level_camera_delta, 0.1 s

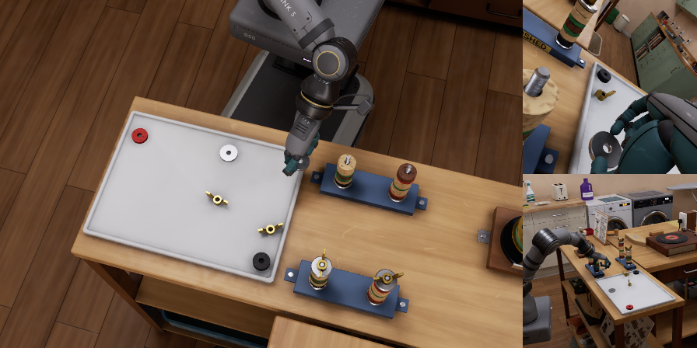R 51 1043 483, 2 100 -6, -62 -3 -79, 18, tips 14 18 91, 14 61 92, 5 37 56. Base. Camera 1107, -2 92 40, 100 2 0

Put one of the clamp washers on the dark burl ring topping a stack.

R540448489500489500485t500509497i501492497m500500499 B500500500
